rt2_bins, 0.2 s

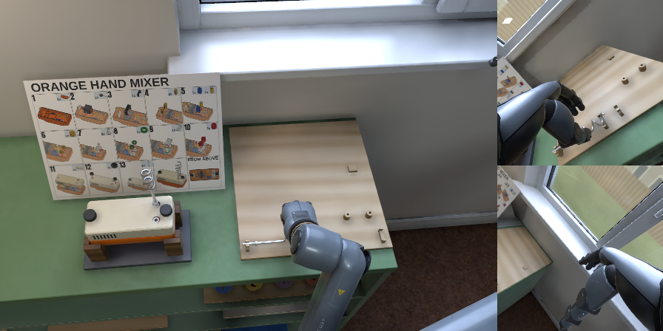R 422 -331 405, 0 0 -100, 100 0 0, 96, tips 17 -13 122, 29 106 123, 6 107 125, -18 107 121. L 426 79 79, 4 -1 -100, -95 32 -4, 36, tips 17 -21 123, 26 -73 124, 6 -73 124, -13 -40 67. Camera 104 381 1011, 48 -24 -84, -41 -91 4

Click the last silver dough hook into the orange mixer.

0 128 128 128 128 128 128 0 128 128 128 128 128 128 128 128 128 128 128 128 128 128 118 127 128 128 160 128 128 128 128 128 128 128 128 128 128 128 128
